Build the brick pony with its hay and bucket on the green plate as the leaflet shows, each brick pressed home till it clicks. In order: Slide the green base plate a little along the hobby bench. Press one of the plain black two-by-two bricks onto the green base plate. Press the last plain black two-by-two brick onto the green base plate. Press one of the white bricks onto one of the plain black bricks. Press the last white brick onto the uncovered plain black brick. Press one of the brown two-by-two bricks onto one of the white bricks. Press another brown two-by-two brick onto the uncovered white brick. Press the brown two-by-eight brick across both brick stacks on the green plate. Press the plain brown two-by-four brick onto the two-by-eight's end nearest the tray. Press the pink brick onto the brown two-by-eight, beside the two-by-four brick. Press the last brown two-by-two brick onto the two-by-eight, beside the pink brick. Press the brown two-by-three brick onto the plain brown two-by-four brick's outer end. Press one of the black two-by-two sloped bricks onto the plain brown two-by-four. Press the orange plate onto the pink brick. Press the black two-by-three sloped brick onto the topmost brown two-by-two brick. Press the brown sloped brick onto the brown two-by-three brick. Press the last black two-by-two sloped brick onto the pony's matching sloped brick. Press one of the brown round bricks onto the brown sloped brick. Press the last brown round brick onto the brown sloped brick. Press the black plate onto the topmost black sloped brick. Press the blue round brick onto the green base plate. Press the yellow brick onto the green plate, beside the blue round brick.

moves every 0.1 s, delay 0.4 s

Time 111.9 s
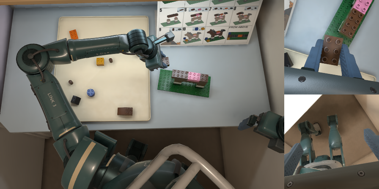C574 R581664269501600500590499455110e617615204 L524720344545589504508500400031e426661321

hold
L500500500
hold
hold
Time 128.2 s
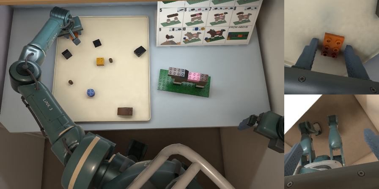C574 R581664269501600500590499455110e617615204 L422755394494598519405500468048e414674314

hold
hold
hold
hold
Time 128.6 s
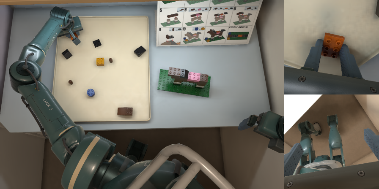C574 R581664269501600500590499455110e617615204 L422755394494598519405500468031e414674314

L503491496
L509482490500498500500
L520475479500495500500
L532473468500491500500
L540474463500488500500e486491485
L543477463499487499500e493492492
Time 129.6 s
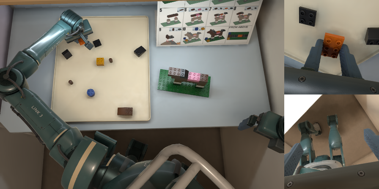C574 R581664269501600500590499455110e617616204 L437741380491598519411500455031e406670307

L553485468499486499500e523485519
L554486470499486499500
L555487472500486500500
L556488473499486500500
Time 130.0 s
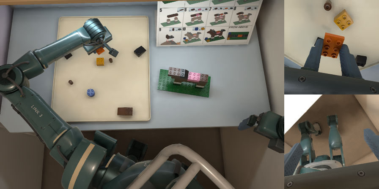C574 R581664269501600500590499455110e617616204 L458733365487598517422500437031e407667308

L557489475499486499500
L558489477500486499500e551485520
L558490479500486500500e554483516
L558491481500486500500
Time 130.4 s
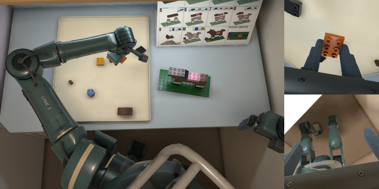C574 R581664269501600500590499455110e617615204 L485727351483598513439500421031e424659320

L559492483500487499500
L560493484500487499500
L560494487500486499500
L561496489500487499500
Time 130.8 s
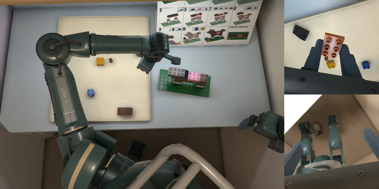C574 R581664269501600500590499455110e617616204 L510722342480598509457500410031e447653327

L558500492500489499500
L552504495500492499500
L537508498500495499500
L520509500
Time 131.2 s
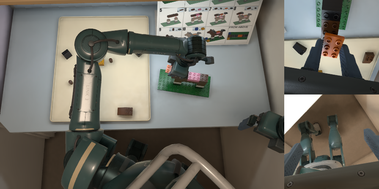C574 R581664269501600500590499455110e617615204 L533720337479598506474500403031e467652329

L507506502
L501502501500500500500
hold
hold
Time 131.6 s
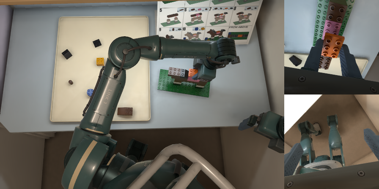C574 R581664269501600500590499455110e617616204 L553722335480598503484500401031e490657325

L499507501
L499514502e501502500
L499515502e501503500
L500510501e499505501
L499506500e500503501
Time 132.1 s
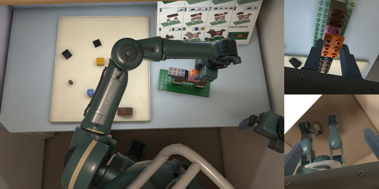C574 R581664269501600500590499455110e617616204 L553723335480598503484500401031e490657325

L499503500e499502501
L500504500e500501500
L500505500e501502500
L499506500
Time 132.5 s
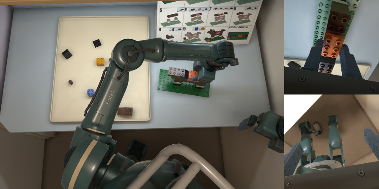C574 R581664269501600500589499455110e617616204 L553728335479598503484500401031e491659325

L499509500
L498512500
L497513500
L497512500
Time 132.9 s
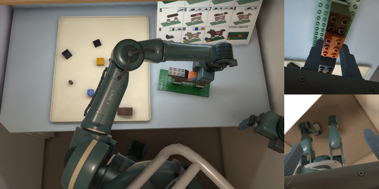C574 R581664269501600500589499455110e617616204 L553730335480598503484500401031e491659325

L498511500
L499506500
L500501500
L500500500
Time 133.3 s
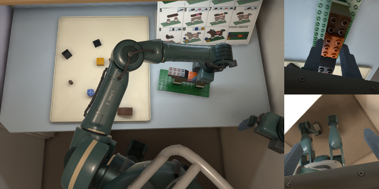C574 R581664269501600500590499455110e617616204 L553730335480598504484501401031e491660325

hold
hold
L500500500500500500510
L500500500500500500508
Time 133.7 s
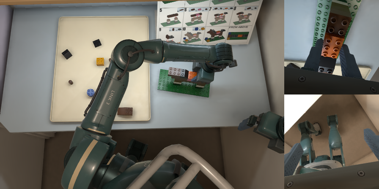C574 R581664269501600500590499455110e617616204 L553730335480598503484500401031e491660325

hold
hold
L499495500
L497486499500499500500
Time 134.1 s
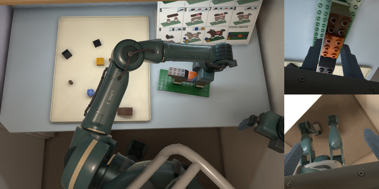C574 R581664269501600500590499455110e617616204 L553730335480598504484500401039e491660325

L486480494500496499500
L468480487500490497500
L453485485500486496509
L446492489499483496500
L444500496499482497500
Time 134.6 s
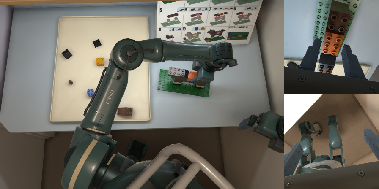C574 R581664269501600500590499455110e617616204 L552728335479598503485500401039e490658325

L444505504500481497500
L445510513500481496500e440503495
L450513523500481496500e444507492
L456516533501482496500
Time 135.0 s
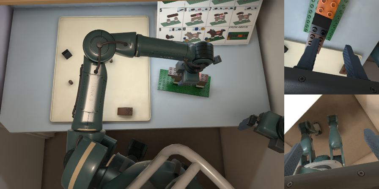C574 R581664269501600500590499455110e617616204 L534721330484599500504501400048e469652328

L464518541501482497500
L472520546502482497500
L479521550502482497500
L485522549502483497500
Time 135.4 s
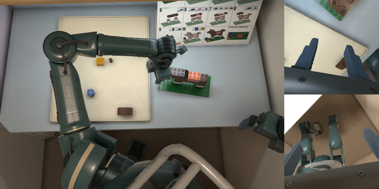C574 R581664269501600500590499455110e617616204 L511725335491600497531500405048e443654327

L491523547502485497500
L496521537502489498500
L499517523502494499500
L501511510
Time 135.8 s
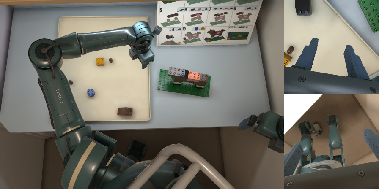C574 R581664269501600500590499455110e617616204 L498733354497600498556500417048e433661325

hold
L501501501
hold
hold
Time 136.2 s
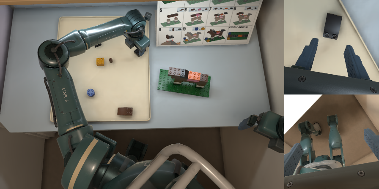C574 R581664269501600500590499455110e617616204 L495743370500600500569500428048e437666327

L501511500
L501522500500499500500e505506502
L500524501e505508502
L500519501e505507502
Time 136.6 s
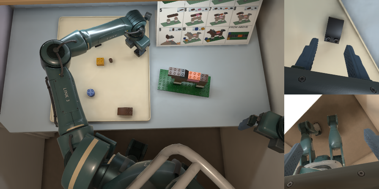C574 R581664269501600500590499455110e617616204 L495743371500600500569500428048e437667327

L500512500
L500507500
L500503500
hold
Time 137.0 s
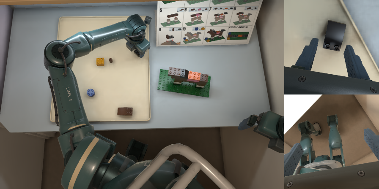C574 R581664269501600500590499455110e617615204 L496751371500600500570500428048e439669328

hold
L500500500500500500472
hold
hold
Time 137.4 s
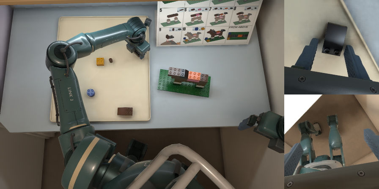C574 R581664269501600500590499455110e617616204 L496754371500600500570500428048e440670328

hold
hold
hold
hold
hold
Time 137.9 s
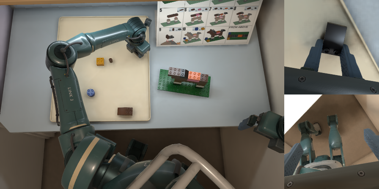C574 R581664269501600500590499455110e617616204 L496754371500600500570500428031e440670328

L500490497500501500500
L501479492500502500500
L505467479500507500500
L508460466500512500500
L513458458500514500500
L518460454499515500500
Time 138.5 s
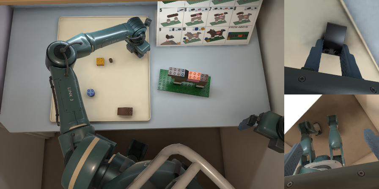C574 R581664269501600500590499455110e617616204 L496753370500600500569500428031e439670328

L524464453499516501500e504479498
L529466455499516501500
L536468458500516501500
L542471462499516500500
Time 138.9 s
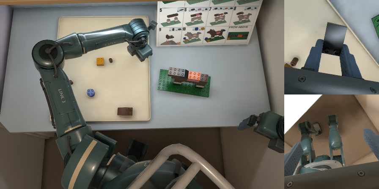C574 R581664269501600500590499455110e617616204 L500735355501600501555500417031e433661324

L549474469499516500500
L554478476500516500500e550484504
L558484485500516500500
L560491493500516500500
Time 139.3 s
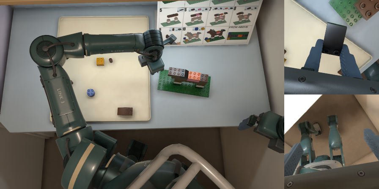C574 R581664269501600500590499455110e617615204 L512722339500600501537501407031e438654325

L561500502500516499500
L560509508500516499500
L550522513500514499500
L538531514500511499500
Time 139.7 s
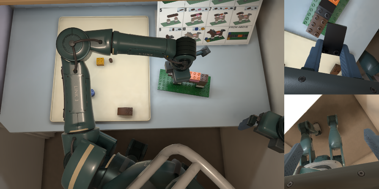C574 R581664269501600500590499455110e617616204 L538712328499600500511500401031e466648327

L521529510501507499500
L508521505
L502512503
L500504502500500500500
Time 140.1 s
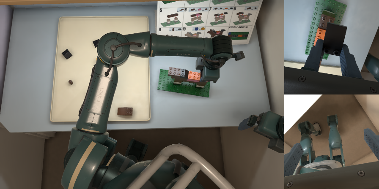C574 R581664269501600500590499455110e617616204 L561718332499600499488499401031e488656325

hold
hold
hold
hold
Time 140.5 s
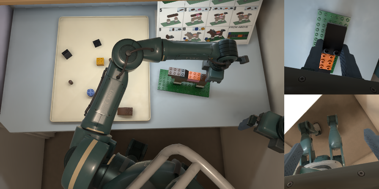C574 R581664269501600500590499455110e617616204 L565725333500600500484500401031e491659325

L499504500
L499507500
L499508500
L500507500
L500506500
L500506500
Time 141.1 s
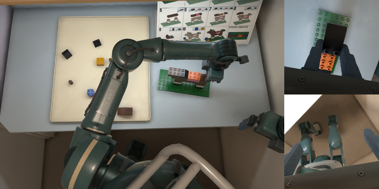C574 R581664269501600500590499455110e617616204 L565726334500600500484500401031e490660325

L499506500
L499508500
hold
hold
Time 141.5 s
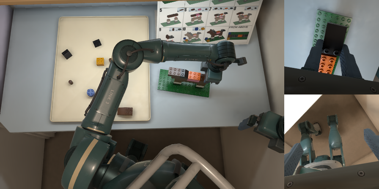C574 R581664269501600500590499455110e617616204 L565729334500600500484500401031e491661325

L499503500
L500501500
L500500500
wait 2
L500500500500500500510
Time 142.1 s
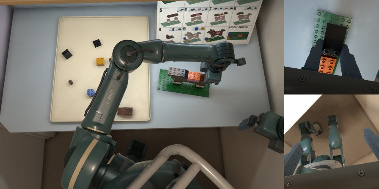C574 R581664269501600500590499455110e617616204 L565730334500600500484500401031e490662325

L500500500500500500508
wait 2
L499495500
L498486499
L487480495500499501500
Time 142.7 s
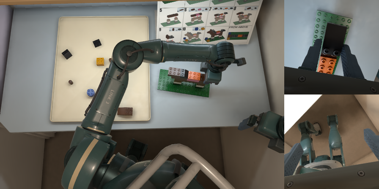C574 R581664269501600500590499455110e617616204 L565730334500600500484500401039e490662325

L469479488501499504500e475479504
L454485483501498506500e465477505
L447494481501498507500
L446502480501497507500
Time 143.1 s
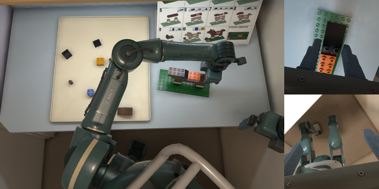C574 R581664269501600500590499455110e617616204 L564726333500600500484500401039e488659326

L445507480500497507500
L445510480500497507500
L445513480500498508500
L446515479500498508500
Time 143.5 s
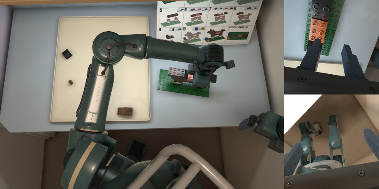C574 R581664269501600500590499455110e617616204 L544721326492600502487501401039e472651328

L447516480500497508500
L447518480500497508500e472503498
L449521481500498507500e474505497
L452524482500498507500
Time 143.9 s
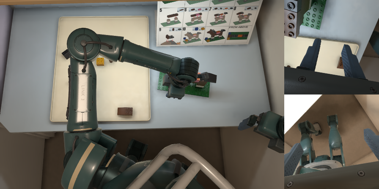C574 R581664269501600500590499455110e617616204 L523724318483599502490500400039e460651328

L457526484500498507500
L468524488500498505500
L482519493
L492512497
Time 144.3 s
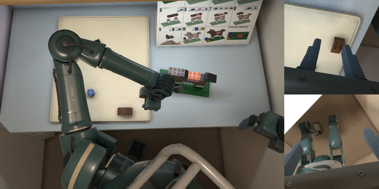C574 R581664269501600500590499455110e617615204 L501732309473596502494500400039e448653327

L498505499
L500501500
hold
hold
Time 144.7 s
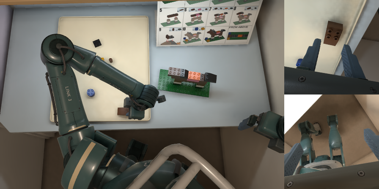C574 R581664269501600500590499455110e617615204 L486743303466594501496500400039e441659327

L500509500
L501516501
L501514501
L500509500
L500509500
